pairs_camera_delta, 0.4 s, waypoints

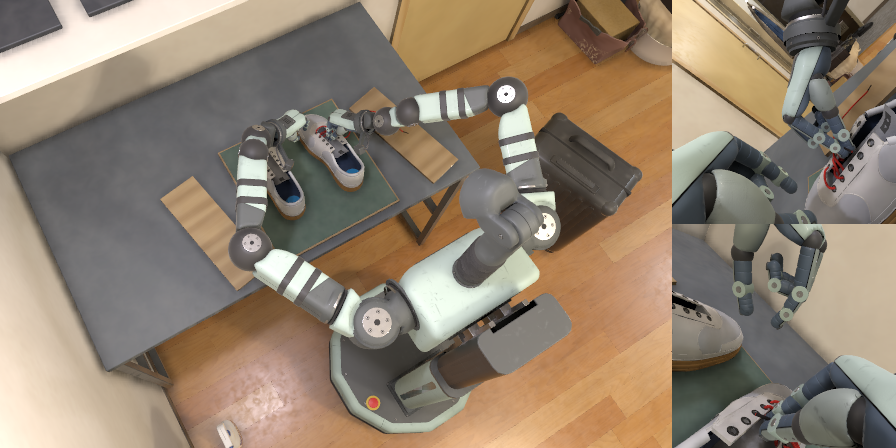R -15 -238 1569, -36 42 83, -74 -68 3, 0, tips 12 36 106, 14 44 106, 5 37 57, -8 35 51. L -92 -240 1513, 14 14 98, -61 79 -2, 9, tips 12 -24 105, 13 -55 106, 5 -36 62, -8 -34 55. Base. Camera 2260, 6 -35 -94

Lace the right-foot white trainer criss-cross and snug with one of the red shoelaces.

R: position x=-5 y=+1 z=-9 rotation rx=-5.3 ry=-11.9 rz=+3.5 thumb thumb_x=+1 thumb_y=+9 thumb_z=-3 index index_x=+1 index_y=-7 index_z=-2 middle middle_x=+0 middle_y=+0 middle_z=+0 ring ring_x=+0 ring_y=+0 ring_z=+0 | L: position x=+0 y=+0 z=+0 grip=-1 thumb thumb_x=+0 thumb_y=+0 thumb_z=-1 index index_x=+0 index_y=+0 index_z=+0 middle middle_x=+0 middle_y=+0 middle_z=+0 ring ring_x=+0 ring_y=+0 ring_z=-1 | base forward=+0 left=+0 turn_left=+0.0
